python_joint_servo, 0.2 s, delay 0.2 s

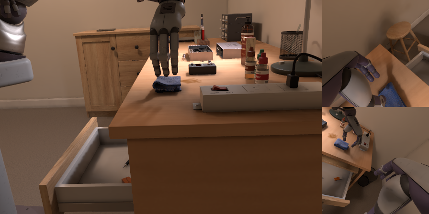R joints -44 37 108 -58 20 55, 477 137 960, 0 0 -100, 80 60 0, 106, tips 16 -12 136, 28 115 137, 6 116 138, -18 116 134. L joints 26 46 59 17 55 -79, 573 474 817, -5 3 -100, -75 66 6, 43, tips 17 -22 137, 25 -81 138, 5 -81 138, -14 -81 134. Camera 1140 126 942, -81 48 -32, 52 85 -5
right.servo_j([-0.771, 0.650, 1.884, -1.014, 0.344, 0.956])
right.gripper.move(0.106)
right.move_thumb(0.016, -0.012, 0.136)
right.move_index(0.028, 0.115, 0.137)
right.move_middle(0.006, 0.116, 0.138)
right.move_ring(-0.018, 0.116, 0.134)
left.servo_j([0.453, 0.807, 1.027, 0.292, 0.967, -1.375])
left.gripper.move(0.043)
left.move_thumb(0.017, -0.022, 0.137)
left.move_index(0.025, -0.081, 0.138)
left.move_middle(0.005, -0.081, 0.138)
left.move_ring(-0.014, -0.081, 0.134)

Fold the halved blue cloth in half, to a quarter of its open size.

right.servo_j([-0.771, 0.649, 1.884, -1.013, 0.344, 0.955])
left.servo_j([0.501, 0.861, 1.030, 0.396, 0.933, -1.506])
left.move_index(0.025, -0.080, 0.138)
left.move_ring(-0.015, -0.081, 0.134)
